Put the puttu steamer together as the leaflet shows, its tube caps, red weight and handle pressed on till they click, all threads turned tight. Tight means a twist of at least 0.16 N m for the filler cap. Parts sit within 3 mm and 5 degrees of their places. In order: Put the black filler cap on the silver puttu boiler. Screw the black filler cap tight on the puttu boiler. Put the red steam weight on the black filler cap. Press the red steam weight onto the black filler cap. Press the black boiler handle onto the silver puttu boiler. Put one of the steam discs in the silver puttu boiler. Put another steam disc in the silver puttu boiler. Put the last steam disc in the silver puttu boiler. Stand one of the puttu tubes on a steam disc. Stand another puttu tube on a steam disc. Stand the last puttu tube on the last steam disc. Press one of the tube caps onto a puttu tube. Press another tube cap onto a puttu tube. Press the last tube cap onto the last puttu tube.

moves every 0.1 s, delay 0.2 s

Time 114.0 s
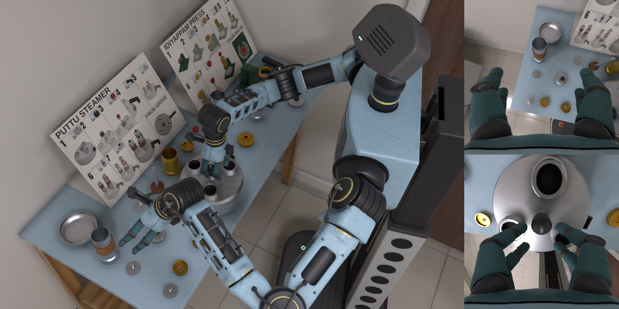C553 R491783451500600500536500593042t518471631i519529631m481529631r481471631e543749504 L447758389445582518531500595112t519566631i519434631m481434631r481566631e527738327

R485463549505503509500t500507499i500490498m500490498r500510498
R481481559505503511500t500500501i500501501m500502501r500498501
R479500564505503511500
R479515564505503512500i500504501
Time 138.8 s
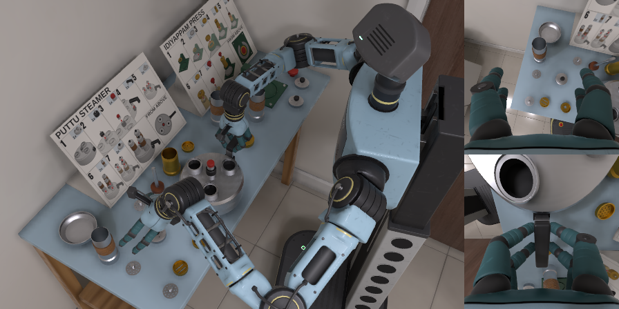C553 R504793480499600502413498549017t519485630i519517631m481517631r481484630e558744535 L447758389445582518531500595112t519566631i519434631m481434631r481566631e527738327

R501503500
hold
R501502500
R501500499
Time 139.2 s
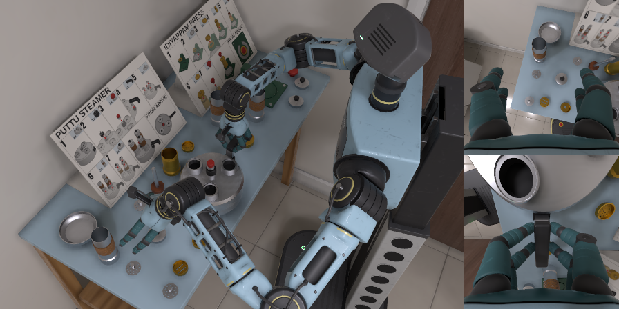C553 R505793480498600501413498549017t519485630i519517631m481517631r481484630e558745535 L447758389445582518531500595112t519566631i519434631m481434631r481566631e527738327

hold
R500500499t500529485m500455465r500542468
R500499500
R500500501
R501499501
hold
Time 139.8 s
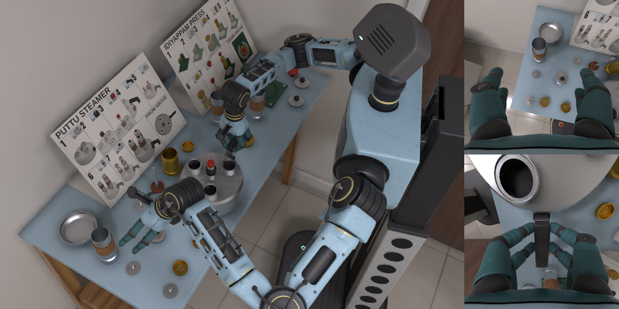C553 R504793480499600501413498549017t519484630i519517631m481517631r481484630e558745534 L447758389445582518531500595112t519566631i519434631m481434631r481566631e527738327

R502500501
R502501501
R502502501
R502503501
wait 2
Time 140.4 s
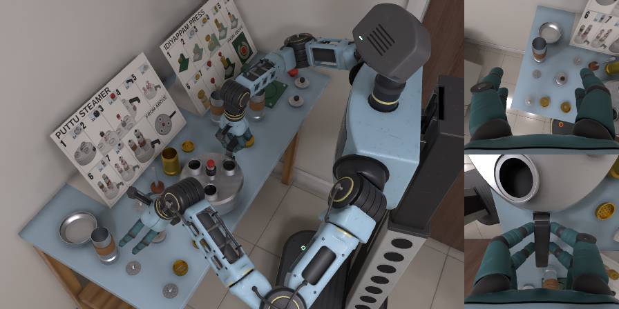C553 R505793480498600501413498549017t519484630i519517631m481517631r481484630e558745535 L447758389445582518531500595112t519566631i519434631m481434631r481566631e527738327

R501502502
R502500501
R503500500
hold
R503499500
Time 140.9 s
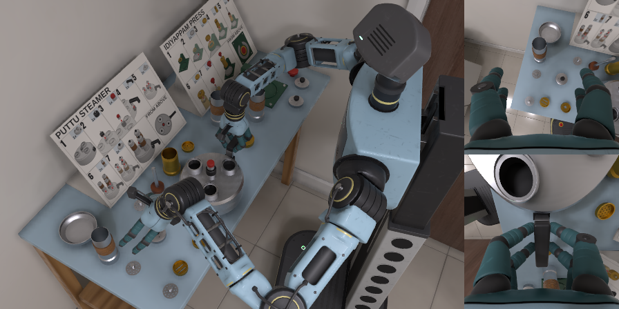C553 R505793480498600501413498549017t519484630i519517631m481517631r481484630e559745535 L447758389445582518531500595112t519566631i519434631m481434631r481566631e527738327

R502500499
R502501500
R502502501
hold
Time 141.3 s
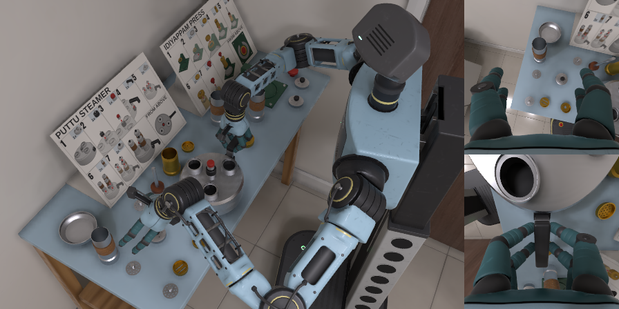C553 R505793480498600501413498549017t519485630i519517631m481517631r481484630e558745535 L447758389445582518531500595112t519566631i519434631m481434631r481566631e527738327

R502502501
R501503501
R501503501500500500500
R501504501500501501500
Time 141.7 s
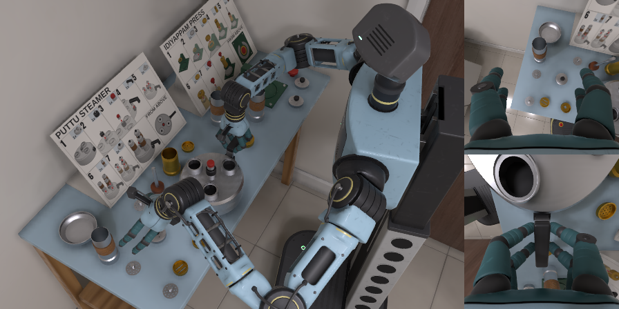C553 R505794480498600501413498549017t519485630i519517631m481517631r481484630e559745535 L447758389445582518531500595112t519566631i519434631m481434631r481566631e527738327

R502504501
R501505501499501501500
R501506501
R501507501
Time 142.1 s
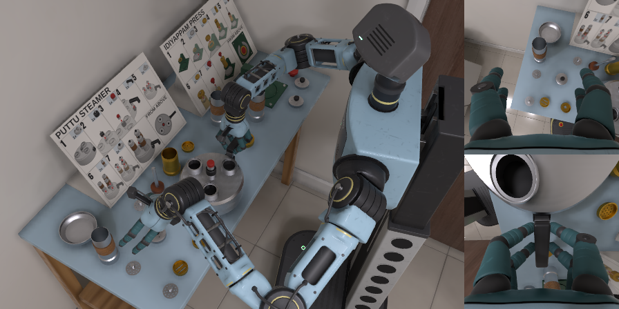C553 R505795480497600501414497550017t519484630i519517631m481517631r481484630e559746535 L447758389445582518531500595112t519566631i519434631m481434631r481566631e527738327

R501508501499500501500
R501509500
R501509500499500500500
R501509500
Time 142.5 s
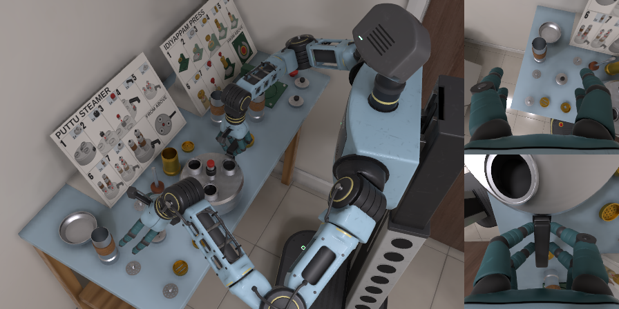C553 R505798480497600500414497550017t519484630i519517631m481517631r481484630e560747535 L447758389445582518531500595112t519566631i519434631m481434631r481566631e527738327

R501510500t500528485
R501510500500500499500
R501510500501500498500
R501509501501500497500t500531481i500455467m500456468r500542469
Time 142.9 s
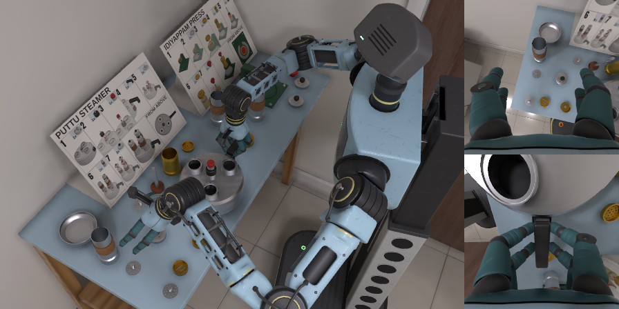C553 R505798480497600500414498550017t519484630i519517631m481517631r481484630e560747535 L447757389445581518531500595112t519566631i519434631m481434631r481566631e527738327

hold
R501508501501500498500
R501507501
R500500501500500500500
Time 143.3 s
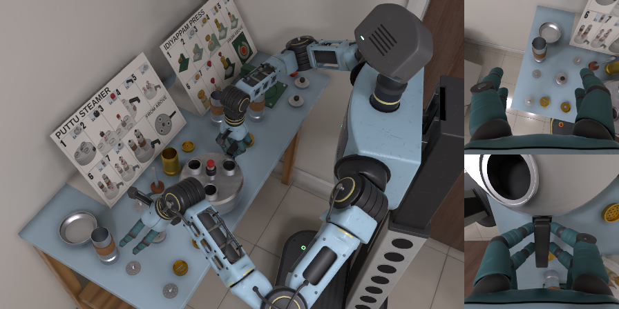C553 R505798480499600501414499550017t519485630i519517631m481517631r481484630e559747534 L447758389445581518531500595112t519566631i519434631m481434631r481566631e527738327

hold
hold
hold
hold
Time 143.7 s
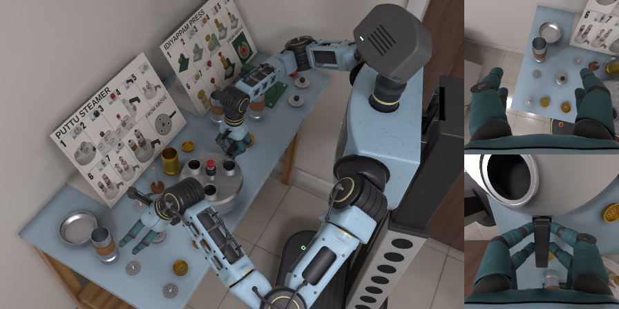C553 R505798480499600501414498550017t519485630i519517631m481517631r481484630e559747534 L447758389445582518531500595112t519566631i519434631m481434631r481566631e527738327

R501499501
R501498501t500524488i500463478m500464479r500534480
Rt500509497i500486495m500486495r500513495
Rt500499500i500501500m500501500r500499500
R501498501t500497500i500503500m500503500r500497500
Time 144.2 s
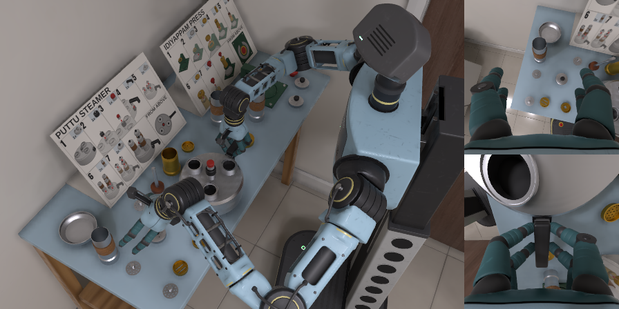C553 R504798480499600501414499550018t519484630i519518631m481517631r481483630e559747534 L447758389445582518531500595112t519566631i519434631m481434631r481566631e527738327

Rt500496500i500505500m500505500r500496500
Rt500494500i500506500m500506500r500494500
Rt500494500i500504500
Rt500496500m500503500
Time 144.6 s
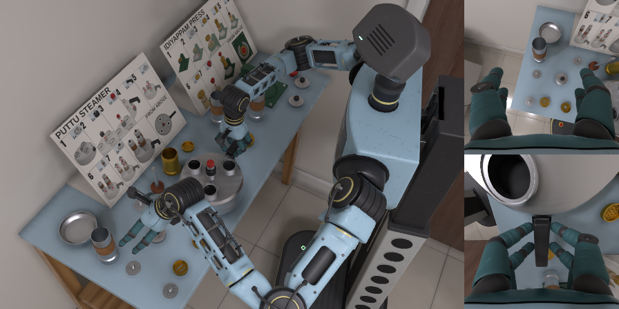C553 R504798481499600501414499550027t519479631i519522631m481522631r481479631e559747534 L447758389445582518531500595112t519566631i519434631m481434631r481566631e527738327

Rm500501500
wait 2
R501490501 L495506500t500488500i500512500m500512500r500488500
R500479503499502501500 L488514500500501500500
R498467510496510505500 L482528499500502500500t500489500i500511500m500511500r500489500
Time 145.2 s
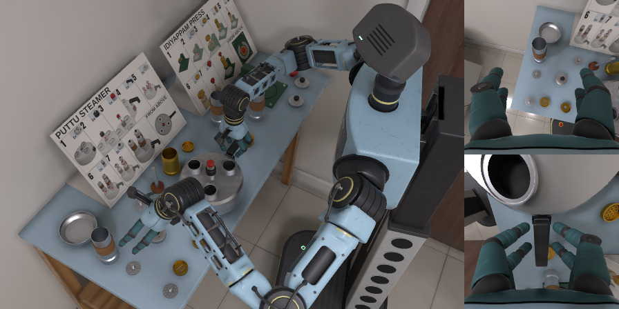C553 R504798481499600501414499550033t519475631i519525631m481525631r481475631e559746534 L447758389445582518531500595112t519566631i519434631m481434631r481566631e527738327

R495461519493519510500t500494501i500507500m500507500r500494501 L478541499500503501500t500489499i500510499m500510499r500490499
R493460527491528515500t500484501i500516500m500516500r500484501 L477552499500504501500t500489500i500511500m500511500r500489500
R492462531489533518500t500485500r500484500 L478559499500505501500t500489500i500511500m500511500r500489500
R491465533488536519500 L479564499500505501500t500488500i500512500m500512500r500488500
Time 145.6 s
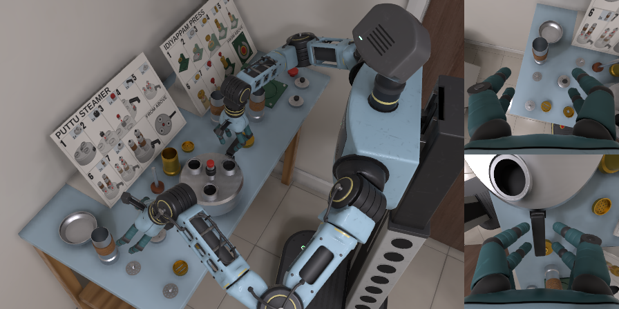C553 R503788484492600497420496560039t519472631i519527631m481527631r481473631e563744539 L441766388446582519533500595085t519550631i519449631m481449631r481551631e527742329

R491468534488537519500r500495499 L480565499500505501500t500488500i500511500m500511500r500489500
R490470535487537519500 L482564498500505502500t500488500i500511500m500511500r500489500
R490473537488537519500e536489521 L484561498500504501500t500488500i500512500m500512500r500488500
R489476539488536519500i500501500m500501500 L488551499500503501500t500488500i500512500m500512500r500488500
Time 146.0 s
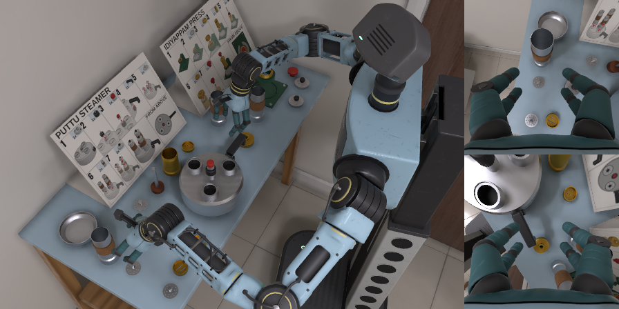C553 R500777493470595492450492586064t519459631i519540631m481540631r481459631e574742547 L434786388447582522538499593057t519535631i519462631m481462631r481538631e526748334

R488480540489533518500 L492539499t500495500i500512500m500512500r500488500
R489490536491526514500 L495524500t500496500i500506500m500506500r500494500
R491499530494518510500 Lt500499500
R494503520497510506500 Lt500493499i500507498m500507498r500493498
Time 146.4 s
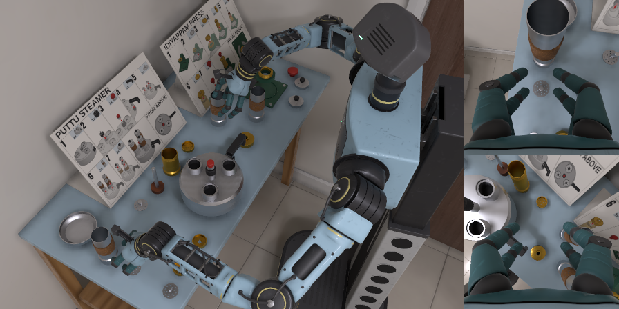C553 R495770505450586496487497599065t519459631i519540631m481541631r481459631e585738552 L429801388447581524541499591033t519524631i519475631m481475631r481525631e526753338

Lt500499500i500502500m500502500r500498500
hold
hold
hold
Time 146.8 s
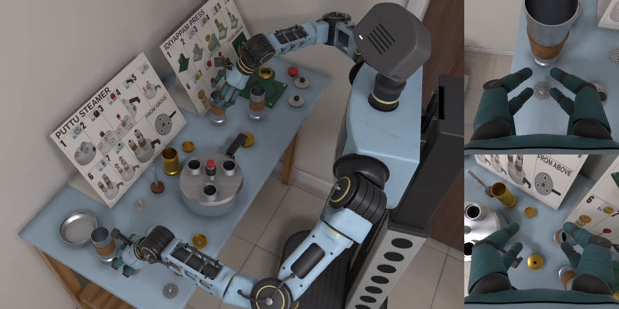C553 R493770512444583499499501600065t519459631i519541631m481541631r481459631e588738553 L429803388447581524541500591025t519520631i519479631m481479631r481521631e526753339

L501506500500501501500
L502514500
L502520500
L501521500t500495500i500506500m500506500r500494500
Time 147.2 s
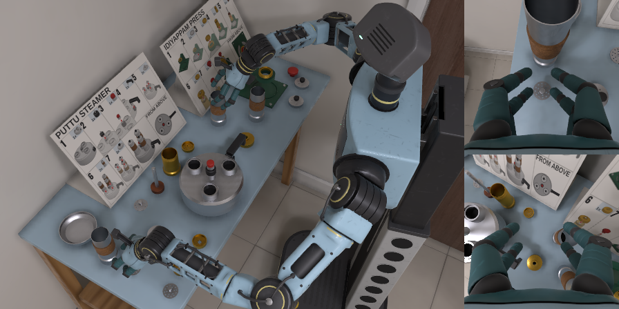C553 R493770512444583499499500600065t519459631i519541631m481541631r481459631e588738553 L429805388447581525541500591028t519522631i519478631m481478631r481522631e526754339

L501519500e498504505
L501516500t500495500i500506500m500506500r500494500
Lt500495500i500506500m500506500r500494500
Lt500495500i500506500m500506500r500494500
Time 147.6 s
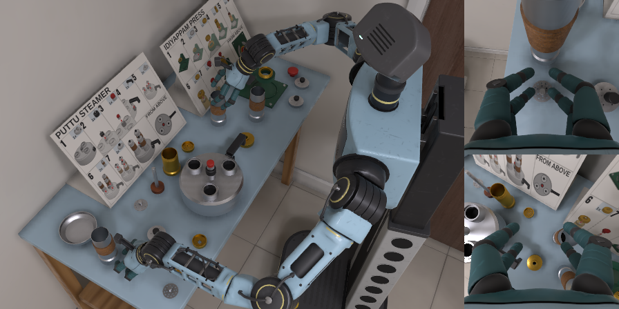C553 R493770512444583499499500600065t519459631i519541631m481541631r481459631e588738553 L429811388446581525542500591018t519517631i519483631m481483631r481517631e526755341

Lt500495500i500506500m500506500r500494500
L501500500t500495500i500506500m500506500r500494500
Lt500495500i500506500m500501500r500499500
Lt500495500i500506500r500500499
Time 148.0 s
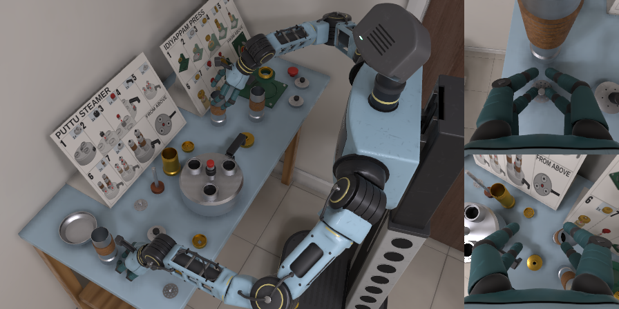C553 R493770512444583499499500600065t519459631i519541631m481541631r481459631e588738553 L429813388446581525542500591006t519511631i519490631m481488632r481512632e526755341

Lt500494500
Lt500497498i500505497m500510496r500490496
Lt500493496i500512493m500517493r500482493
Lt500499498i500504497m500508497r500491497
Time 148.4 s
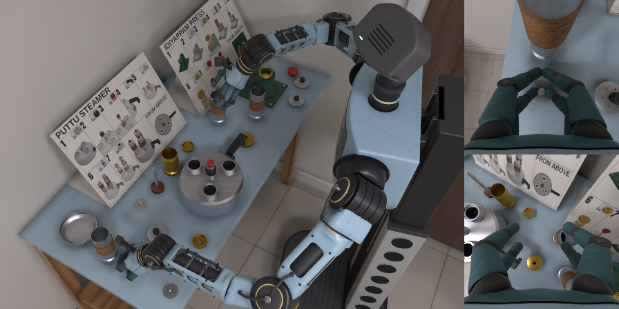C553 R493770512444583499499500600065t519459631i519541631m481541631r481459631e588738553 L429813388446581525542500591000t519506632i519493632m481488632r481513631e526755341

Lr500492498
hold
hold
L503492501
L508484502
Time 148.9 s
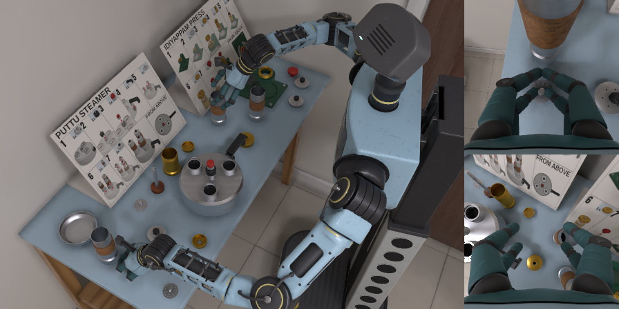C553 R493770512444583499499500600065t519459631i519541631m481541631r481459631e588738553 L429813388446581525542500591000t519507630i519494630m481488632r481512632e526755341

L518474507
L530468514499501500500
L539464522499502500500
L544461530500503500500
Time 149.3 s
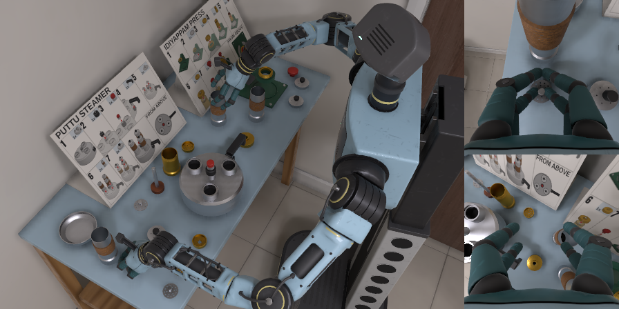C553 R493770512444583499499500600065t519459631i519541631m481541631r481459631e588738553 L432808389446581525542500591000t519507630i519494630m481488632r481512632e528754337

L545461536
L545462541500503499500
L543463545500503499500e496499503
L541463548500503499500e491502510
